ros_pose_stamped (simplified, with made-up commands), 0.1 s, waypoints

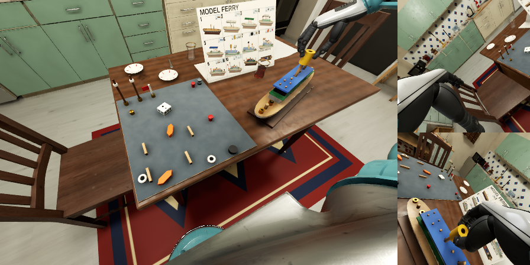R 482 -576 211, 0 3 -100, 80 60 2, 22, tips 16 28 124, 24 66 125, 6 66 125. L 417 380 400, 0 0 -100, -100 0 0, 96, tips 15 12 123, 21 -106 124, 4 -106 125. Base. Head -26 54. Camera 203 -32 439, 52 -25 -81, -43 -90 0
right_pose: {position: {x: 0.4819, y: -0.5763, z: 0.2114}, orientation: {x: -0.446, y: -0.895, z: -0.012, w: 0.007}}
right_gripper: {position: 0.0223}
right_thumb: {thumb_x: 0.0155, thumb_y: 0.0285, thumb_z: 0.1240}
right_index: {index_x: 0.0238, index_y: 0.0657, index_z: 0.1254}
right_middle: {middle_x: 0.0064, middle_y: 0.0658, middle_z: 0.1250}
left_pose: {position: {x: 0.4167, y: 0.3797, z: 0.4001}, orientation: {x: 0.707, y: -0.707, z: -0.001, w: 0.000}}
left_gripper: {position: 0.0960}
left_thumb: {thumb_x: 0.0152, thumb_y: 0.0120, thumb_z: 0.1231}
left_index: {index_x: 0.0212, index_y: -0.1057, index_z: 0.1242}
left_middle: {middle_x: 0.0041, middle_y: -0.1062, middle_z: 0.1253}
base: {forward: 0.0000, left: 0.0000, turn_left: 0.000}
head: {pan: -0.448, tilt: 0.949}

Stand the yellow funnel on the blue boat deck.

right_pose: {position: {x: 0.4817, y: -0.5769, z: 0.1780}, orientation: {x: -0.446, y: -0.895, z: -0.012, w: 0.007}}
right_gripper: {position: 0.0077}
right_thumb: {thumb_x: 0.0161, thumb_y: 0.0391, thumb_z: 0.1214}
right_index: {index_x: 0.0229, index_y: 0.0611, index_z: 0.1243}
right_middle: {middle_x: 0.0063, middle_y: 0.0602, middle_z: 0.1231}
left_pose: {position: {x: 0.4174, y: 0.3788, z: 0.4001}, orientation: {x: 0.707, y: -0.707, z: 0.000, w: 0.000}}
base: {forward: 0.0005, left: 0.0003, turn_left: 0.000}
head: {pan: -0.446, tilt: 0.950}
